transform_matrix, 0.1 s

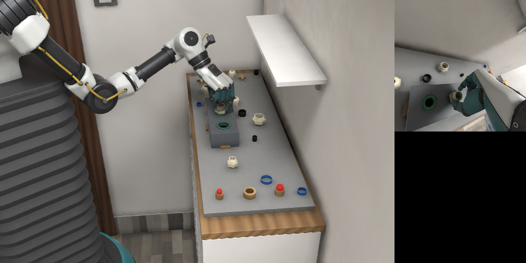R 528 -331 97, 0 0 -100, 37 -93 0, 16, tips 15 26 124, 15 68 125, 7 45 63, -10 43 56, -22 42 51. Base. Camera -231 -1314 796, 47 70 -54, 82 -58 -3
matrix: 0.929 0.370 0.002 0.528 0.370 -0.929 0.004 -0.331 0.004 -0.003 -1.000 0.097; gripper: 0.016; thumb: 0.015 0.026 0.124; index: 0.015 0.068 0.125; middle: 0.007 0.045 0.063; ring: -0.010 0.043 0.056; little: -0.022 0.042 0.051
base: 0.000 0.000 0.000

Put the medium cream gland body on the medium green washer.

matrix: 0.600 0.800 0.005 0.528 0.800 -0.600 0.000 -0.332 0.004 0.004 -1.000 0.097; gripper: 0.017; thumb: 0.015 0.024 0.124; index: 0.015 0.069 0.125; middle: 0.007 0.044 0.065; ring: -0.010 0.043 0.057; little: -0.021 0.041 0.051
